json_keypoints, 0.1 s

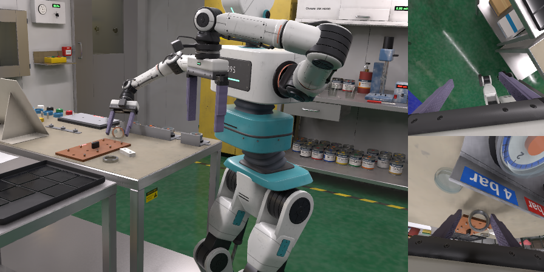R 308 -640 27, 45 53 -72, -76 65 1, 80. L 382 219 271, 0 0 -100, 0 -100 0, 128. Base. Camera 952 1119 512, -52 -82 -25, -85 52 5
{"right": {"points": [253.4, -704.1, 112.6, 345.5, -672.7, 26.4, 269.7, -607.6, 27.1]}, "left": {"points": [381.9, 218.6, 391.4, 382.0, 144.5, 271.4, 381.9, 292.5, 271.3]}, "base": [0.0, 0.0, 0.000]}

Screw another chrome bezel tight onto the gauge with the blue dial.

{"right": {"points": [262.9, -693.5, 124.6, 347.1, -671.6, 28.0, 271.4, -606.5, 28.4]}, "left": {"points": [382.0, 218.6, 391.3, 382.1, 144.5, 271.3, 382.0, 292.5, 271.2]}}
